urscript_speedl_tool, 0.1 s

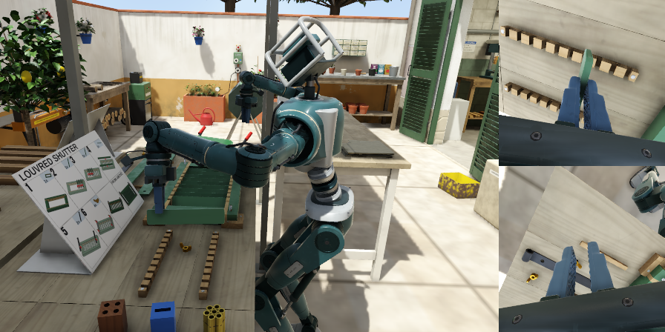R -7 382 1738, 0 100 0, 69 0 -72, 16. L -233 443 871, 4 96 -28, 1 28 96, 7. Base. Camera 569, 1 34 94, 100 -3 0

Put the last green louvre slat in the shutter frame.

speedl(in_tool([0.000, 0.000, 0.000, 0.00, 0.00, 0.00]), a=5) # right
rq_move(219) # right
speedl(in_tool([0.000, 0.246, -0.087, 0.40, -0.05, -0.05]), a=5) # left
rq_move(255) # left
set_base([0.000, 0.000, 0.00])
